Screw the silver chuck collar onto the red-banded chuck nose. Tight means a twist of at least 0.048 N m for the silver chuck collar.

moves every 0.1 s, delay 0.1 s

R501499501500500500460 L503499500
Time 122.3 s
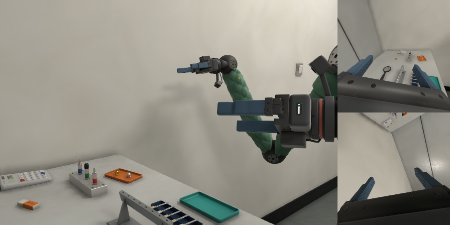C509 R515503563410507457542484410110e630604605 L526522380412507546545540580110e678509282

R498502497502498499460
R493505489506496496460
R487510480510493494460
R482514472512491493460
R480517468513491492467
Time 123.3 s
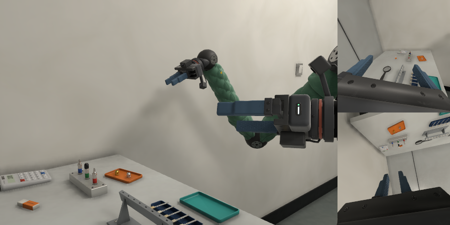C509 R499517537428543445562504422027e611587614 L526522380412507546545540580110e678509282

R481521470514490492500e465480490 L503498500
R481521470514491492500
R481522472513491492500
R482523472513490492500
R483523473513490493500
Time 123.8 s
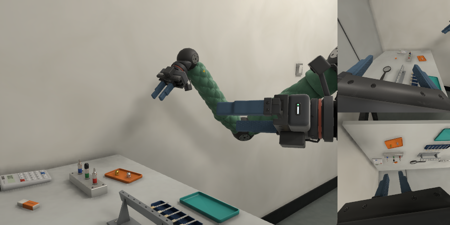C509 R487530520447567448577512437027e593576609 L526522380412507546545540580110e678509282

R483524474513491493500
R483526474513491492500e469486473
R483526476513491492500e471487471
R484526476513491493500e473486472
R485527477513491493500e474485472
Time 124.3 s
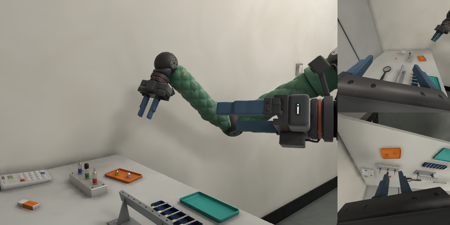C509 R477545505467585460589513456027e577568598 L526522380412507546545540580110e678509282

R486530479514491492500e476486471
R487531481514491492500e477486470
R488532483513491493500e479487470
R489535484513490493500e481489469
R491532487513491493500e481482476
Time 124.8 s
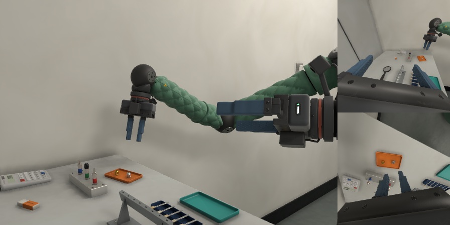C509 R468566492488598482597508478027e563559580 L526522380412507546545540580110e678508282

R494529491513491493500e480475482
R497521496511492494500e484478484
R499515499509494495500e488484485
R500508500505496497500e491487490
R500503500e494490496 L504499499
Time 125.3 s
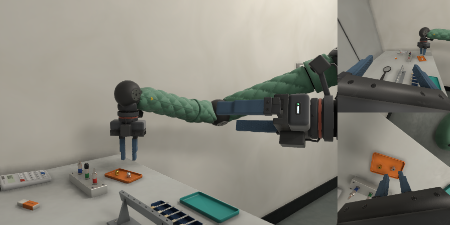C509 R466577489500600500600500491027e556548575 L526522380412507546545540580110e678508282

R501501501500500500500e496493497
hold
hold
hold
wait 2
R501498501
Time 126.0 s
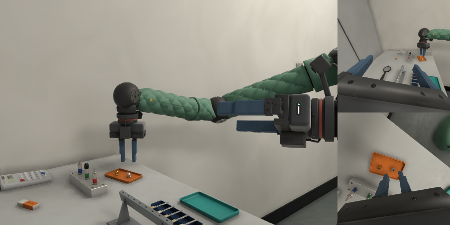C509 R466578489500600500600500491027e556547576 L526522380412507546545540580110e678508282

R502497502
hold
R501498502
hold
R501498501
hold
R500504500
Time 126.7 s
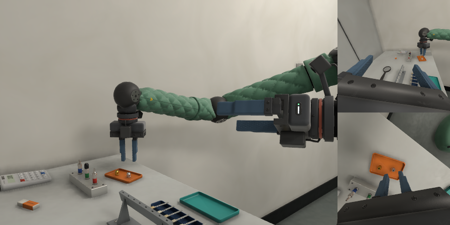C509 R466578490500600500600500491027e556547576 L526522380412507546545540580110e678508282

R500512499
R500518499
R500519500
R501518501
R501514501
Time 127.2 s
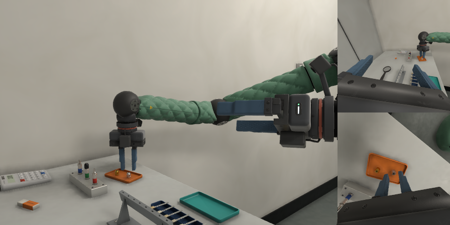C509 R466586489500600500600500491027e556549576 L526522380412507546545540580110e678508282

R501510501
R501506501
R501503501
hold
hold
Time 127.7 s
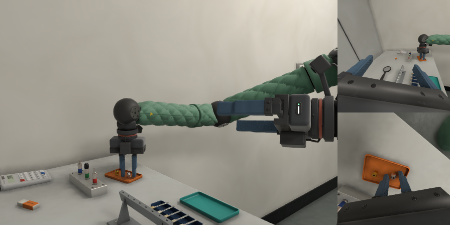C509 R466591489500600500600500491027e557551575 L526522380412507546545540580110e678508282

hold
R501498501500500500474
hold
hold
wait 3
R500492500
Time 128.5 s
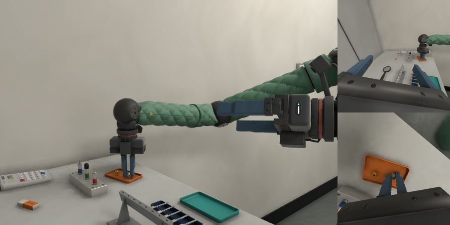C509 R466591489500600500600500491014e557551575 L526522380412507546545540580110e678508282

R500483500500499500500
R499473498500495500500e492490490 L504499499
R496468495500490500500e490486487
R492466489500486500500
R488465484500484500500
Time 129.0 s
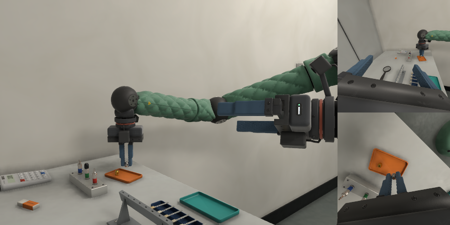C509 R464579487500600500600500502014e555547574 L526522380412507546545540580110e678508282

R484470478500483500500
R480476475500482500500
R477482471499482501500
R477488470499483501500
R480494473500483501500
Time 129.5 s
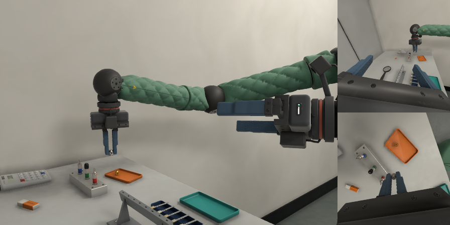C509 R452566471501600500593499538014e545531555 L526522379412507546545540580110e678508282

R483497478500483501500
R487499484500486501500
R491500489500490500500
R494501493
R498502496
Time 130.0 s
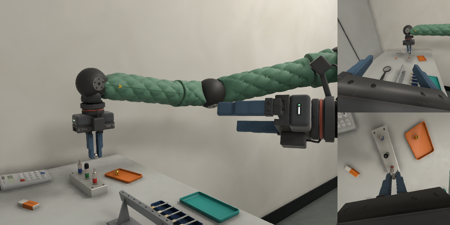C509 R444567462501600500582499557014e543525542 L526522379412507546545540580110e678508282

R500502499500500501500
R500501500
R501501501
hold
hold
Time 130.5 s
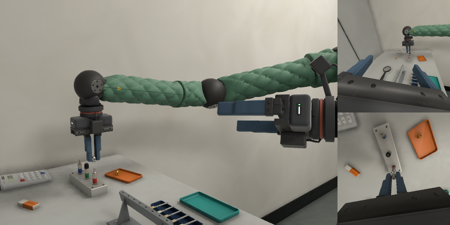C509 R444568462500600501582500557014e543525541 L526522379412507546545540580110e678508282

R501499501
hold
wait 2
R502501500
R502504500
R502505500
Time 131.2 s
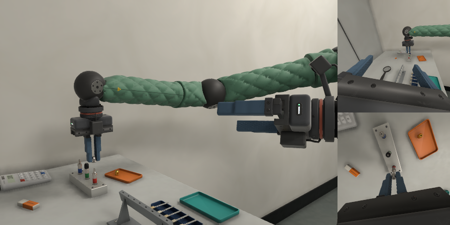C509 R444569462500600500582500557014e543525541 L526522380412507546545540580110e678508282

R502505500
R502506501e501506486
R501508501
R501508501
R502506501
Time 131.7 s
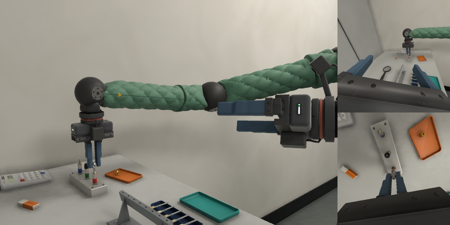C509 R444574461500600500582500557014e544529540 L526522380412507546545540580110e678508282

R502505501
R502503501499503500500
R502500500499522500500
R502500501500543500500
R502500500500552500500
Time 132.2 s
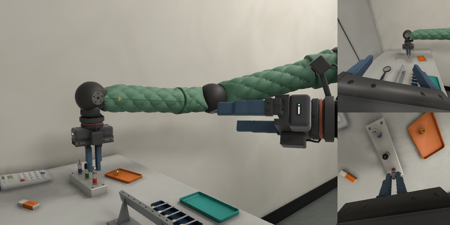C509 R444576461500600500589500545014e544530540 L526522380412507546545540580110e678508282

R502500500500552500500e502508483
R501500500500554500500
R501500500499553500500
R501500500499554501500
R501500501500553500500e503508483
